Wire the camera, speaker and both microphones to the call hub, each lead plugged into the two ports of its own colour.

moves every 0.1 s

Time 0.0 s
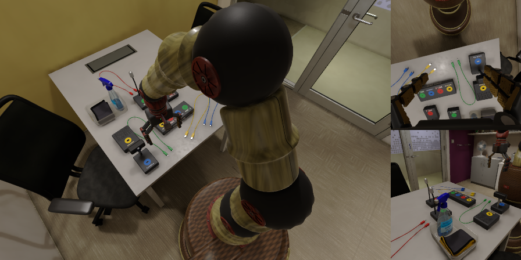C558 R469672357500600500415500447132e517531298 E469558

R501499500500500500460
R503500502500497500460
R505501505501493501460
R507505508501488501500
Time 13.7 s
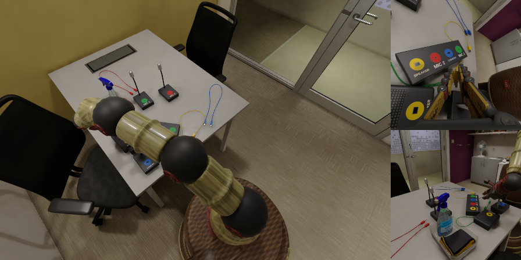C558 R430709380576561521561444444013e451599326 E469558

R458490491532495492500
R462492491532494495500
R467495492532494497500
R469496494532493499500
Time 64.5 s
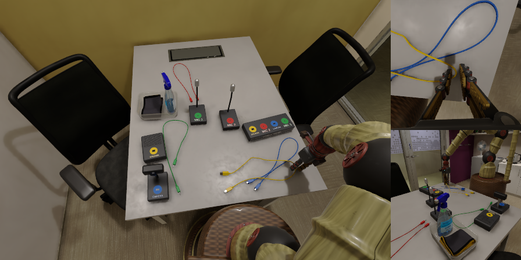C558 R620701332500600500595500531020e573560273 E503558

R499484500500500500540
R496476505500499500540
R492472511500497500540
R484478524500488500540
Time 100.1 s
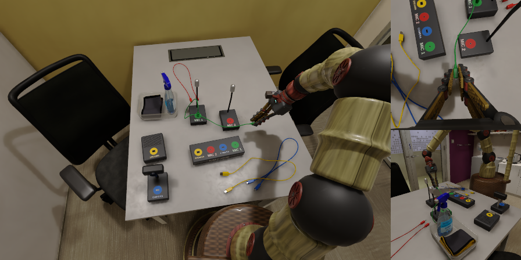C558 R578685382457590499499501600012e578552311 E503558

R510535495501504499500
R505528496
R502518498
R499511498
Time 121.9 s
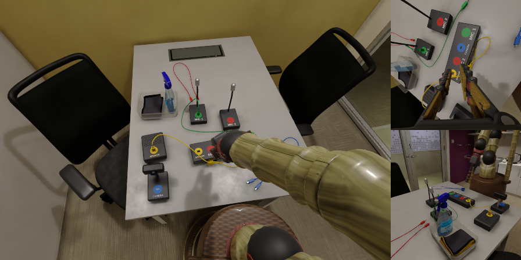C558 R526664337495591542547539421022e556527239 E503558

R518506497486528504500
R517508498486527504500
R517509498487527504500
R517511497487527504500
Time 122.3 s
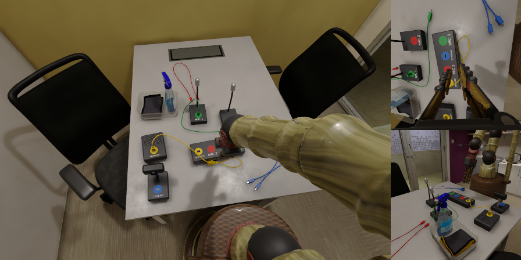C558 R533668336502597523509522403022e552526249 E503558

R518514496486527504500
R519520496487526504500
R519528496490520503500
R517535495493513502500
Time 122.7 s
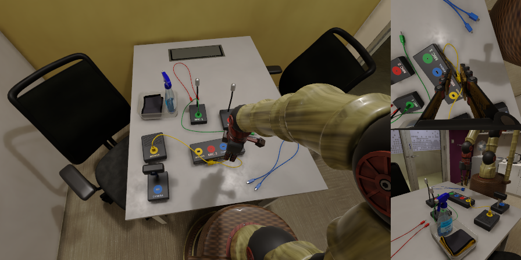C558 R540677334501600503472503404022e550528265 E503558

R512534496497506501500
R507527497
R502517498
R501510498
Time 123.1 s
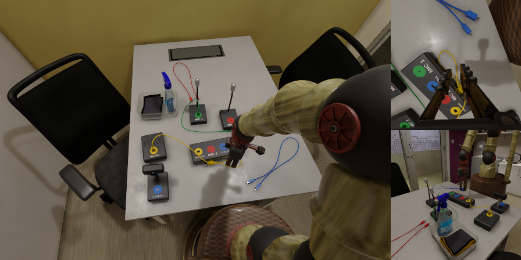C558 R543690333500600500467500406022e549533277 E503558

R501504499
R501500499500500500500
hold
hold
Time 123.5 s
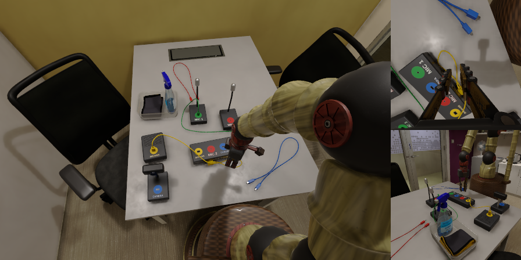C558 R543691333500600500467500406022e549533278 E503558

R501502499500498500500
R502506499500497500500
R503508499500494500500
R504507498500492501500
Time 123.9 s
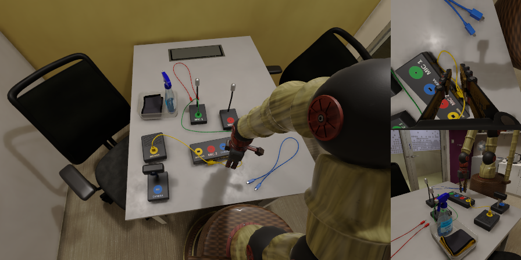C558 R544694333500600499474500404022e549534281 E503558

R504507497500492501500
R504507498501492500500
R503512498501493500500
R502516498500495500500
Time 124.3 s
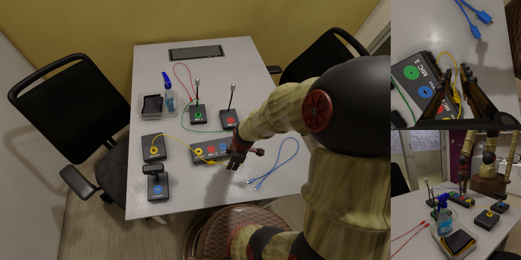C558 R545698333500600500483500401022e550536284 E503558

R501515499
R501511500
R501507499
R501504498
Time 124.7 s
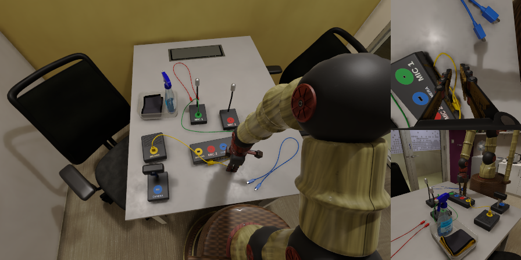C558 R545704333500600500485500401022e549540290 E503558

hold
hold
R501502499500500500490
R501503499500500500490
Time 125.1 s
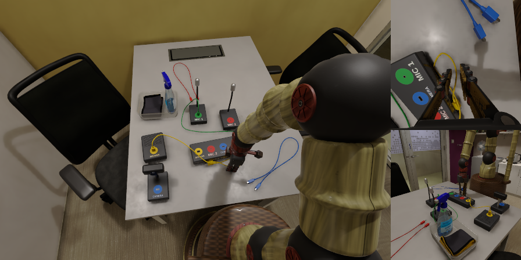C558 R545704333500600500485500401022e549540290 E503558

R501503499500500500490
hold
hold
R500503498500500500492
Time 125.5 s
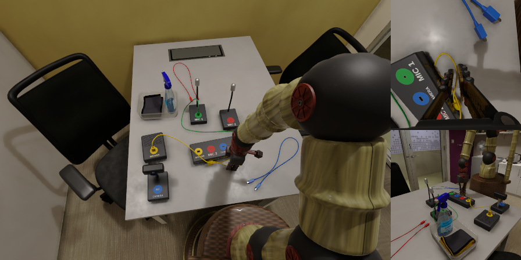C558 R545704333500600500485500401012e549540290 E503558

R500502497500500500494
R500502498500500500494
R500502498500500500494
hold
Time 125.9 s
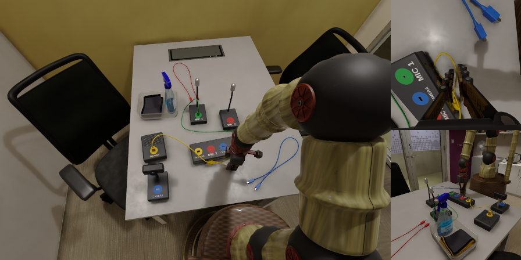C558 R545704333500600500485500401010e549540290 E503558

R501502498500500500490
R501501499
hold
hold
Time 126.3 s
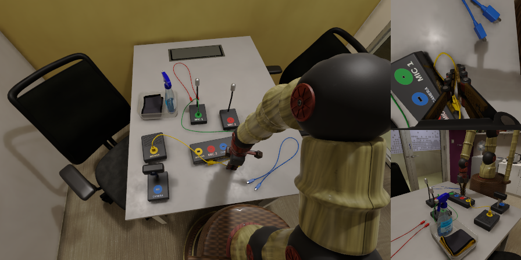C558 R545704333500600500485500401003e549540290 E503558

hold
R501494499
R502487499
R508482499
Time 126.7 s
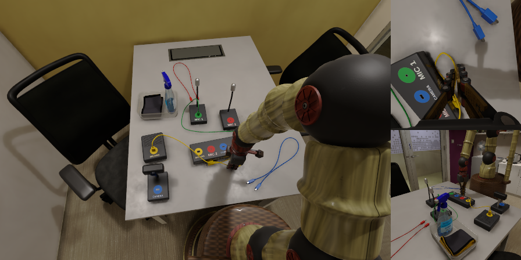C558 R546702332500600500485500401002e550538288 E503558

R514480497500498500500
R518478493500496500500
R518476489500494500500
R509476484500493499500
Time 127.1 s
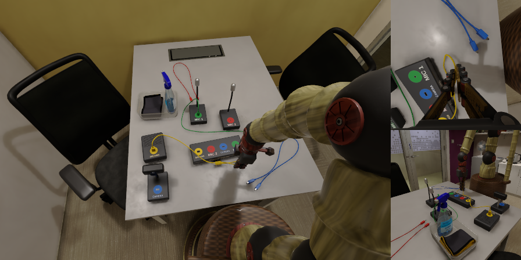C558 R552692329499600501492501400002e553534278 E503558

R498478479499492499500
R487486478499492499500
R480496478499493500500
R477506480500493501500
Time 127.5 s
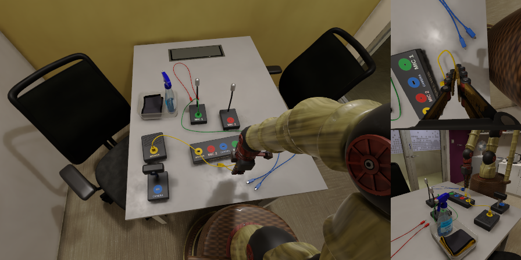C558 R546688321501600500503500400002e551530267 E503558

R479514483500493501500
R485519488500494501500
R491521492500496501500
R496518496
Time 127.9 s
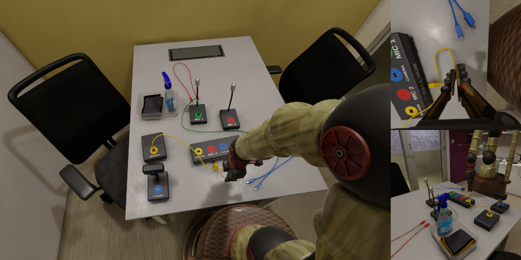C558 R541697316501600500511500401002e549533271 E503558

R499514498
R500509498
R501505499
hold
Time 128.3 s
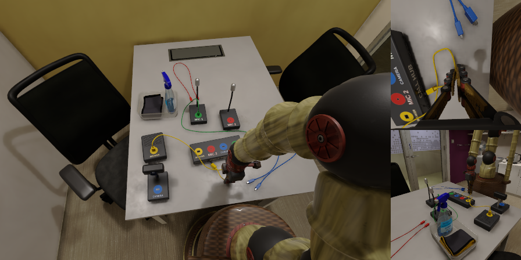C558 R540701316500600500511500401002e547535276 E503558

R501500499
hold
hold
hold
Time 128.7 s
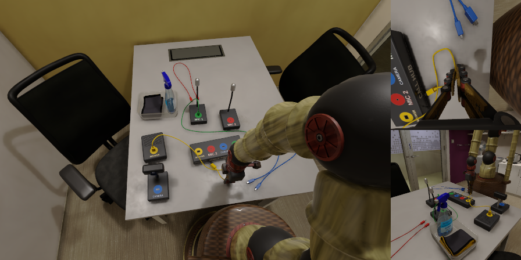C558 R540701316500600500511500401002e547535277 E503558

R501493499
R500486499
R499479499
R497474499
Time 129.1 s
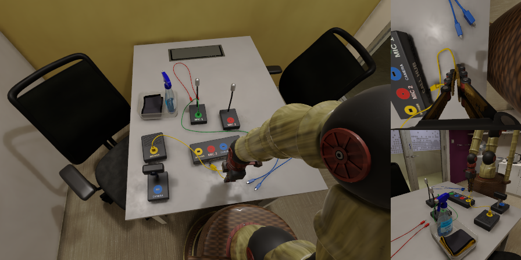C558 R540695316500600501511501401002e548533271 E503558

R494471498499499500500
R491469496
R488469494499499500500
R485471492500498501500
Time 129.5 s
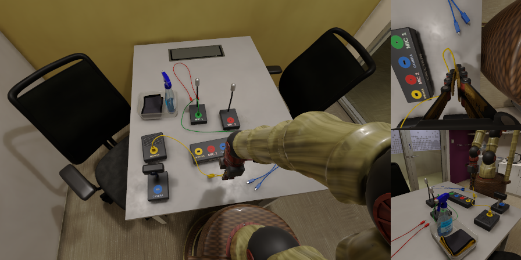C558 R535682314501600500512500401002e550528257 E503558

R482474490
R479476488
R475482487499498500500
R473489487
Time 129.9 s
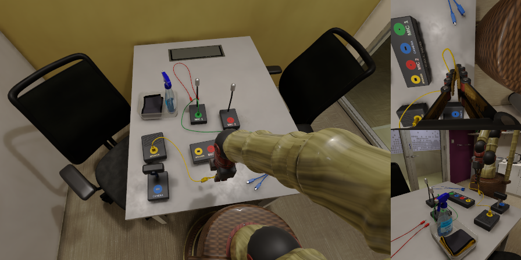C558 R525673309501600500515500401002e553526246 E503558

R472499487499498501500
R475509488
R487520491500499502500
R499528496500499502500
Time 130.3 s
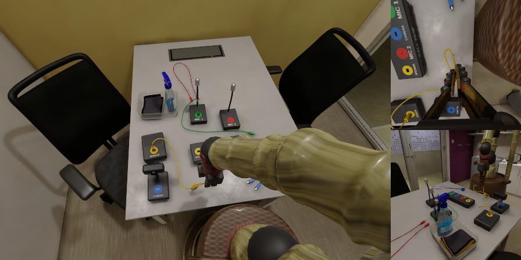C558 R517677306501600500517500401002e552527250 E503558

R510531499500498501500
R516529501
R521525501500499500500
R523522502501499500500
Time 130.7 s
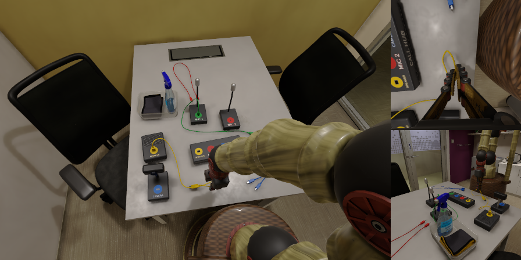C558 R524691306500600499519499402002e546530261 E503558

R523520502501499500500
R520517501
R516513501
R512511501
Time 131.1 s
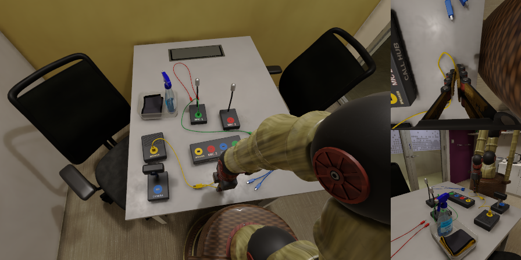C558 R532699307499600499520500402002e545533269 E503558

R507507500
R503504499
hold
R501500499
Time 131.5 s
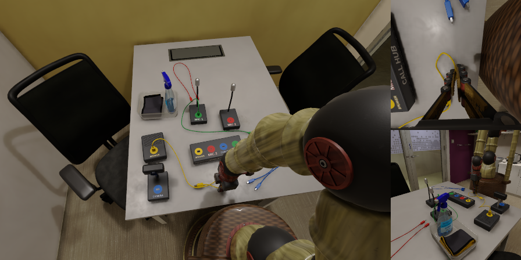C558 R533701307500600500520500402002e545534271 E503558

hold
hold
hold
hold
R500498499500500500520
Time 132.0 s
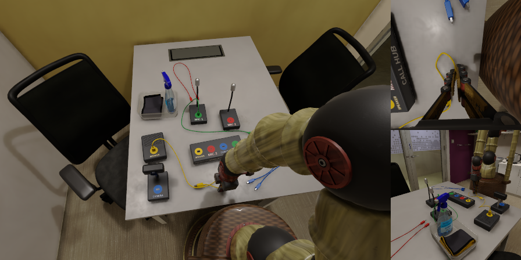C558 R533701307500600500520500402002e545534272 E503558

hold
hold
hold
hold
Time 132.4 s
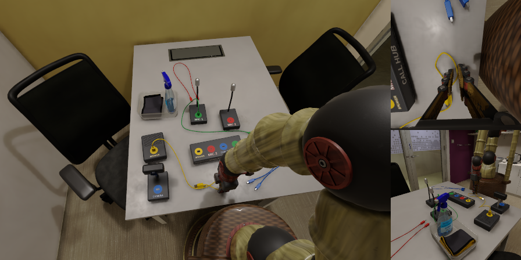C558 R533701307500600500520500402016e545534272 E503558

hold
hold
hold
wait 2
R501492499
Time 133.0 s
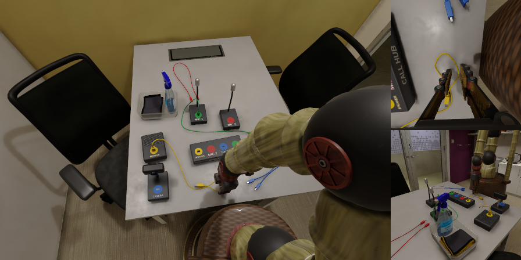C558 R533701307500600500520500402022e545534272 E503558

R500484500
R492479502
R481479506
R470485510
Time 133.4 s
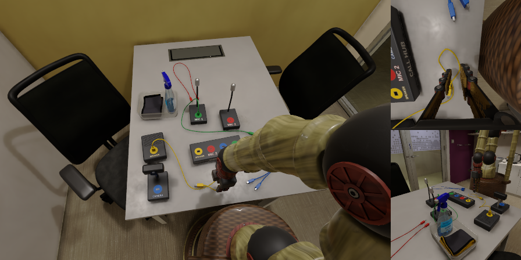C558 R528693309500600500520500402022e546531265 E503558

R463492515
R462497517
R462499519
R463503520
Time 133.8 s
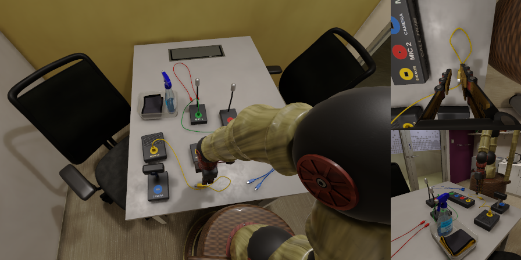C558 R515691314501600500520499402022e539532270 E503558

R466508519
R477517513
R489524506
R498523501
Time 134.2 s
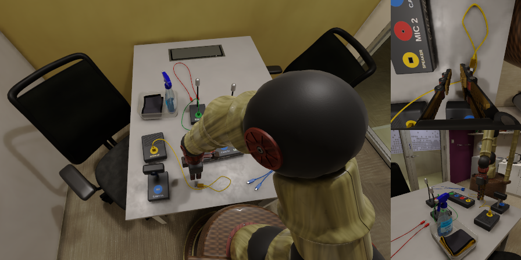C558 R502697321501600499520499402022e531537280 E503558

R499516499
R494507497
R488502494
R482499490
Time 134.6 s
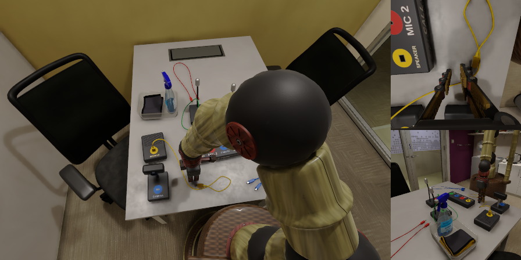C558 R499703320500600500520500402022e527540283 E503558

R480499485
R485498479
R493498474
R500498472
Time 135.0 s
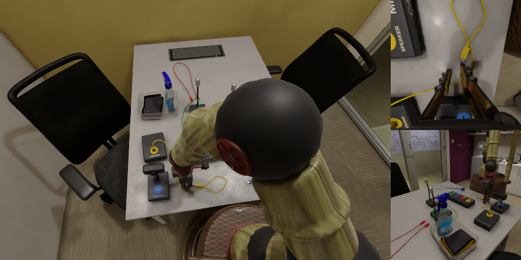C558 R493703313500600500520500402022e524540279 E503558

R503499472
R505499475
R506498478
R506498482
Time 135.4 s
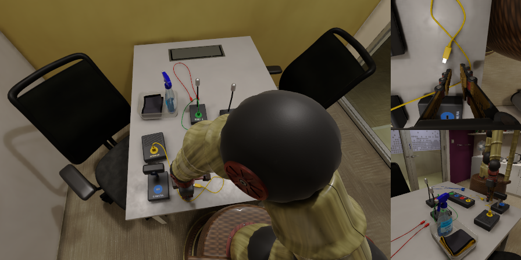C558 R494703302500600500520500402022e525538273 E503558

R505499486
R503499490
R502499493
hold
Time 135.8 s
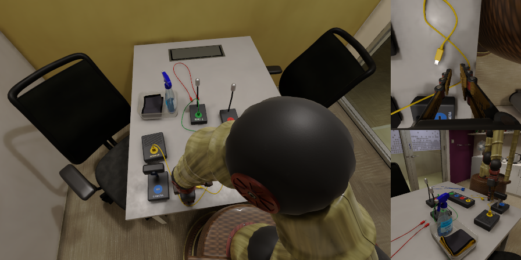C558 R495703297500600500520500402022e526537271 E503558

hold
hold
hold
hold
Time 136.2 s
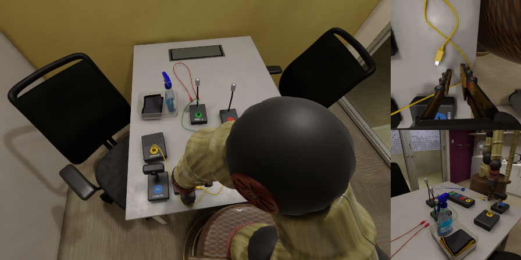C558 R496703297500600500520500402022e526537271 E503558

hold
hold
hold
hold
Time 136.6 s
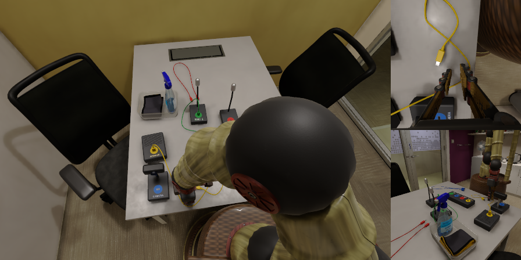C558 R496703297500600500520500402022e526537271 E503558

hold
hold
hold
R501492500500500500507
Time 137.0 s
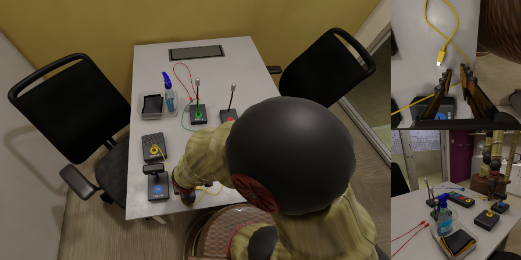C558 R496703297500600500520500402022e526537271 E503558

R501484502
R500474503
R502466504
R508459507500504500500
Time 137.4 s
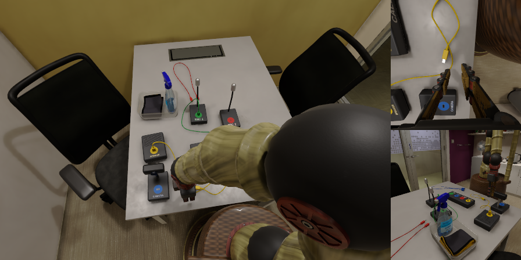C558 R496693298500600500520500402029e534533265 E503558

R515457509500509501500
R521469512500516503500
R525486513500522506500
R523500511500521510500
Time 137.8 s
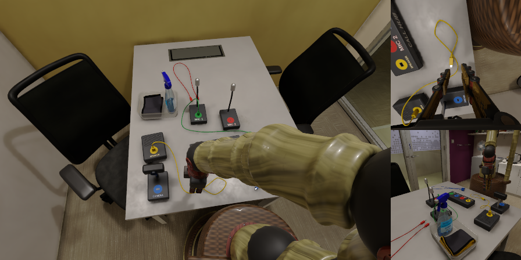C558 R504681304492600500494499400029e546528256 E503558

R518506508501517512500
R511512505502511509500
R506516503502505506500
R502515501502502503500
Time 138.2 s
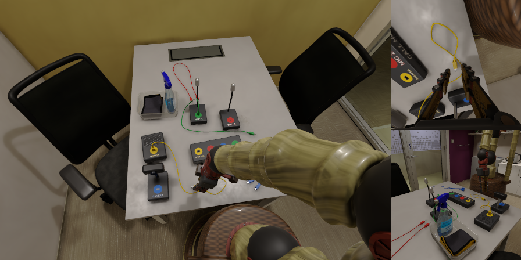C558 R508686307480598503481499402029e549531255 E503558

R501509500
R501503499
hold
hold
R501503499500499500500
